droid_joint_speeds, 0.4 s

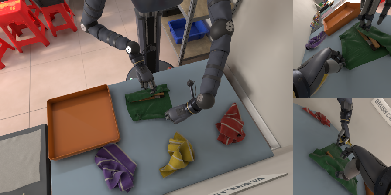R joints -21 27 -28 126 -22 -46 37, 387 -142 55, 34 1 -94, 92 21 34, 52, tips 14 13 124, 24 80 125, 6 80 125, -9 40 66, -21 39 60. L joints 59 -2 -78 33 102 -59 -68, 561 -71 22, -13 0 -99, -1 100 0, 0, tips 20 -53 122, 23 -69 125, 6 -55 124, -10 -43 56, -22 -42 50. Torso joints 765. Base. Camera 829 -262 847, -44 10 -89, 28 96 -3

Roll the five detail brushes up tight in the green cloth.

[0.57, 0.68, -0.17, -0.08, 1.08, 0.06, -0.42, 0.46, 0.000, 0.000, 0.000, 0.000, 0.000, 0.000, 0.000, 0.000, 0.000, 0.000, 0.000, 0.000, 0.000, 0.000, 0.000, 0.00, 0.01, 0.00, 0.02, 0.00, 0.00, 0.01, 1.00, 0.000, 0.000, 0.000, 0.000, 0.000, 0.000, 0.000, 0.000, 0.000, 0.000, 0.000, 0.000, 0.000, 0.000, 0.000, 0.000, 0.000, 0.000, 0.000]
